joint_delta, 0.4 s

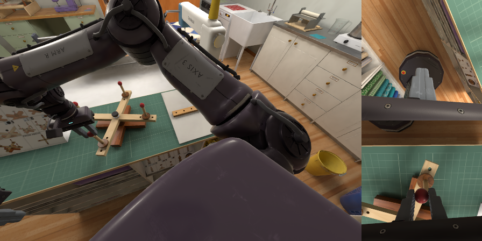R joints 115 -5 -119 68 -70 34 4, 535 47 229, 0 0 -100, 35 94 0, 22. L joints 141 60 -129 127 -82 22 0, 384 266 263, 0 0 -100, 50 -86 0, 0. Torso joints 773. Base. Head -44 54. Camera 109 -48 655, 42 -41 -81, -69 -72 0

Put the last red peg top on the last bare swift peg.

R476463467418507532462478 B500500500
